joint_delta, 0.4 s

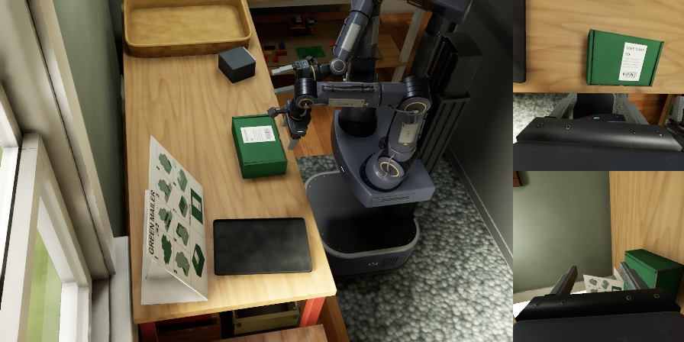R joints -69 -2 -28 140 57 -54 34, 433 -119 941, 99 1 -17, -17 0 -99, 80. L joints -46 16 -35 83 0 81 11, 447 138 933, 7 -21 -98, 0 -98 21, 80. Torso joints 283. Base. Camera 858 1285 2152, -17 -63 -76, -98 19 6

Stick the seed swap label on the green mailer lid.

R499502501499502499500500 L501499500501500500498500 B500533500
